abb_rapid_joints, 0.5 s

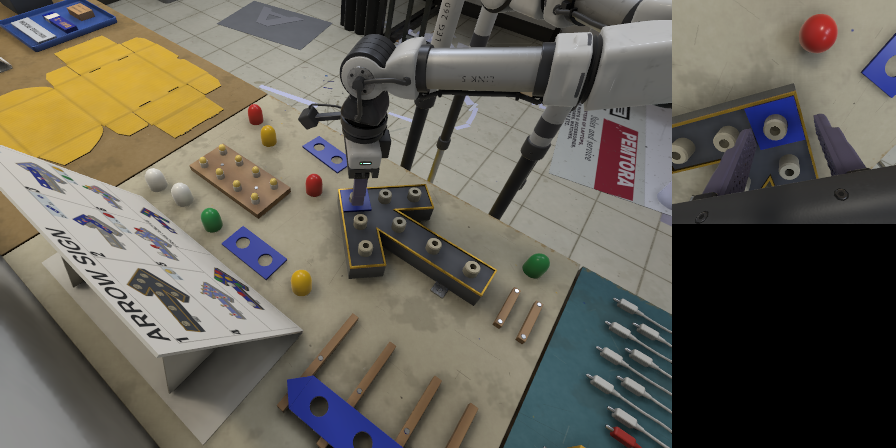R joints -57 99 100 131 90 76 -26, 597 -42 69, 0 0 -100, -73 -69 0, 58. Torso joints 647. Base. Camera 977 205 548, -48 -36 -80, -64 77 4
MoveAbsJ [-57.5,99.2,100.4,131.4,90.1,76.1,-26.5], vmax, fine, tool0;
g_MoveTo 57.8;
Set_torso [646.7];
Set_base [0.0,0.0,0.0];

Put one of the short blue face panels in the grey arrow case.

MoveAbsJ [-49.4,99.6,98.5,135.6,89.0,77.1,-20.0], vmax, fine, tool0;
g_MoveTo 62.8;
Set_base [-0.1,0.0,0.0];
